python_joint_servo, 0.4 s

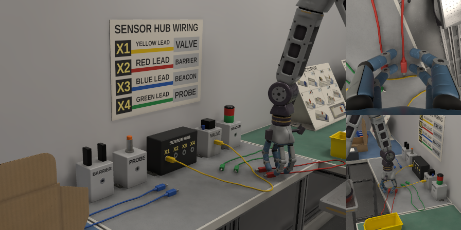R joints -7 21 145 -2 14 -146, 593 39 27, 0 -1 -100, -91 42 0, 24, tips 19 -20 146, 18 20 146, -18 19 147, -18 -20 147. Torso joints 424. Camera -12 1177 513, 67 -70 -24, -72 -69 1
arm.servo_j([-0.129, 0.373, 2.528, -0.030, 0.244, -2.554])
arm.gripper.move(0.024)
arm.move_thumb(0.019, -0.020, 0.146)
arm.move_index(0.018, 0.020, 0.146)
arm.move_middle(-0.018, 0.019, 0.147)
arm.move_ring(-0.018, -0.020, 0.147)
torso.move(0.424)

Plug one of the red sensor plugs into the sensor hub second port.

arm.servo_j([-0.130, 0.410, 2.529, -0.034, 0.206, -2.550])
arm.gripper.move(0.010)
arm.move_thumb(0.019, -0.013, 0.146)
arm.move_index(0.018, 0.012, 0.146)
arm.move_middle(-0.018, 0.009, 0.147)
arm.move_ring(-0.018, -0.012, 0.147)
